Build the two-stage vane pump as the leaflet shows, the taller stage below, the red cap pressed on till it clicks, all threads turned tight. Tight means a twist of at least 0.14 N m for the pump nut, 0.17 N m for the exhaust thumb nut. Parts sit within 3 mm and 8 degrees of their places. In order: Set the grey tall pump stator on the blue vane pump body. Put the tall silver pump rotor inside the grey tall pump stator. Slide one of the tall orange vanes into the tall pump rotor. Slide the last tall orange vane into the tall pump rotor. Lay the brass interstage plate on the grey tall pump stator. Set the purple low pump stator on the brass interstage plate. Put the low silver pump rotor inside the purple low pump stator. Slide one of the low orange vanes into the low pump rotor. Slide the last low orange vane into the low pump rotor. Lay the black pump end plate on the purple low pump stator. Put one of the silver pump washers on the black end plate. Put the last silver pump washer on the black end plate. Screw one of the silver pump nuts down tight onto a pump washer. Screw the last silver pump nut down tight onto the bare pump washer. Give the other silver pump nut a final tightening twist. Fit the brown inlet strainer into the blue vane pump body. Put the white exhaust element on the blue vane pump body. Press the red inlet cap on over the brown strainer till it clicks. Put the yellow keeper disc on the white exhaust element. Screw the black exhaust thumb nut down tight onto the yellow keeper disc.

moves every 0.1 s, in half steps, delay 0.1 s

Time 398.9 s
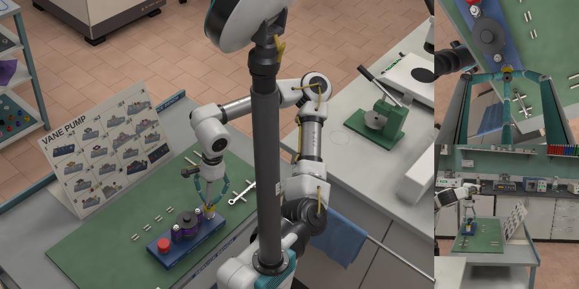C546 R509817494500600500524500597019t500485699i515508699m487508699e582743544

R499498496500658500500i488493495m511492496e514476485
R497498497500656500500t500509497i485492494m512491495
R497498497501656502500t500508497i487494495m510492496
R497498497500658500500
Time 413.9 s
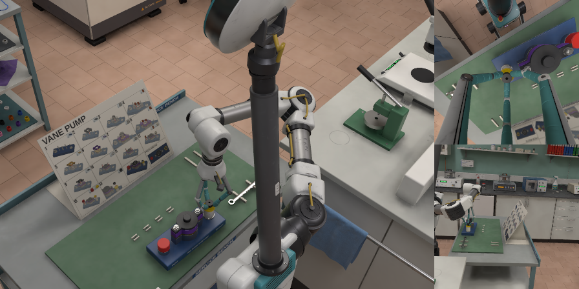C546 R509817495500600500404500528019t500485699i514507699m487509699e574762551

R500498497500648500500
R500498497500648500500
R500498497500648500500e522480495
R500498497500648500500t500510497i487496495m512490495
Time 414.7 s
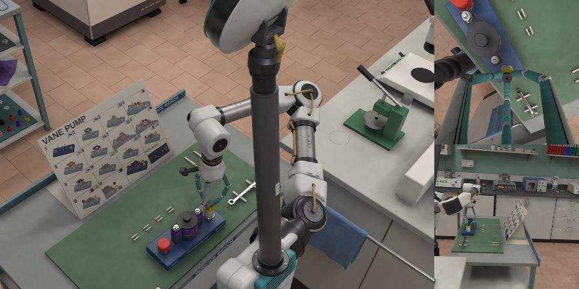C546 R509817494500600500535500594019t500485699i514508699m486509699e578755549

R500496497500648500500i485496496m512490495e518476490
R502498496500648500500t500512496i484495495m514489494
R502498496500648500500t500514496i482494494m516488494
R502498496500648500500t500514495i481493493m517487493e516480491
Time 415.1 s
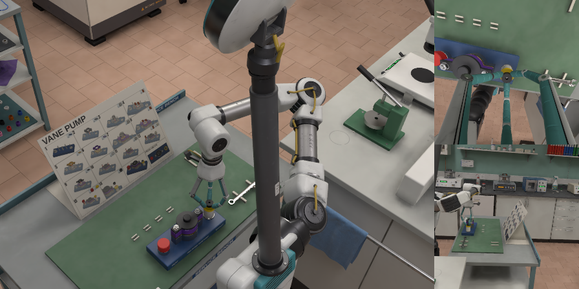C546 R509817495500600500592500538019t500485699i514508699m486508699e579751547

R502498496500648500500
R502496496500648500500e517476489
R502498496500648500500
R502498496500648500500e514474485
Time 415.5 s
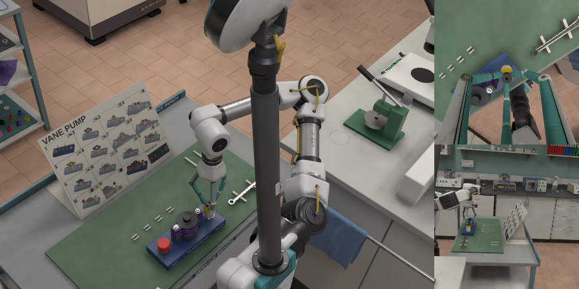C546 R509817495500600500591500458019t500485699i514508699m486508699e581747546

R500498494500648500500
R500496494500648500500
R500496494500648500500e512476487
R499498496500648500500
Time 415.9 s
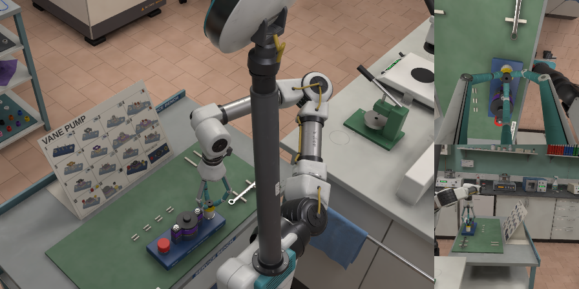C546 R509817495500600500531500405019t500485699i513508699m486507699e583742544

R499498496500648500500e514470483
R499498496500640500500
R499496496500602500500
R499496496500558500500
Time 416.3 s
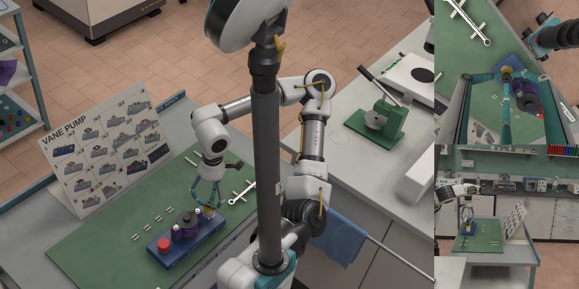C546 R509817495500600500452500412019t500485699i513508699m486507700e584737541

hold
Ri483493494m518489493
hold
hold
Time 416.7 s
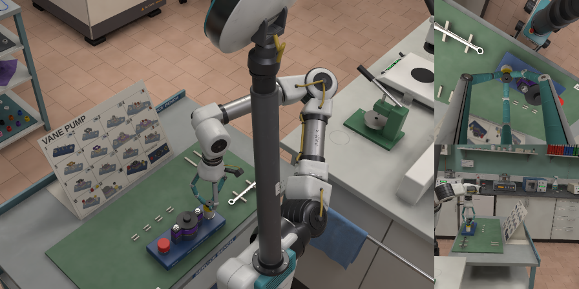C546 R509817495500600500432500427019t500485699i513508699m486507700e584735540

Rt500507498i491497497m509494497
Rt500499500i499500500m500499500
Ri501500500m499500500
Rt500499500i501501500m499501500
Rt500499500i501502500m498501500
Rt500498500i502502500m498501500
Rt500497500i503502500m497502500
Ri502501500
hold
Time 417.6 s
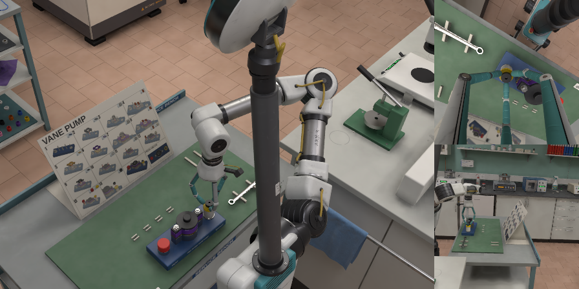C546 R509817494500600500432500427029t500479700i517510699m481510700e584735540

Ri501500500
R500498497500476500500t500499500
R500494497500432500500e503520510
R500494497500392500500
R500494497500366500500e500530516
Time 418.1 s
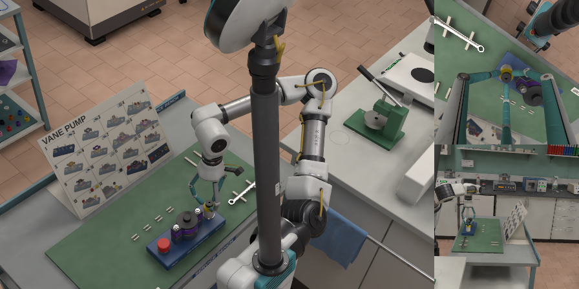C546 R509817494500600500441500419031t500478700i518511699m481510700e584736540

R500496497500358500500
R500498497500354500500
R500498497500352500500e497534515
R500498497502352499500
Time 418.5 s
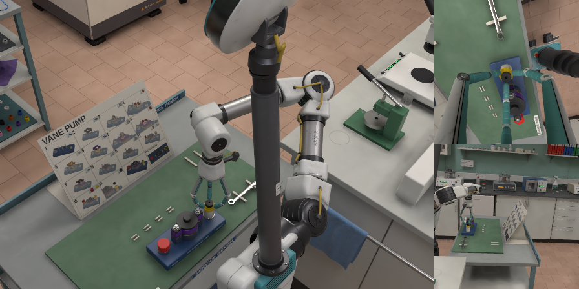C546 R509817494500600500513500401031t500478700i519511699m481510700e583741543

R500498497501352502500
R500498497501352502500e495534512
R500498497500352500500
R500498497500352500500e496530511
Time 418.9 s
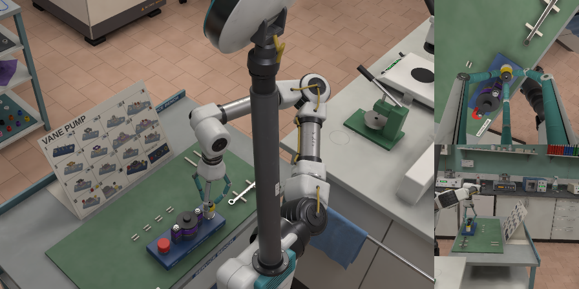C546 R509817495500600500582500442031t500478700i519511699m481510700e581746545

R500498497500354500500
R500498497500354500500e497528508
R500498497500352500500
R500498497500352500500
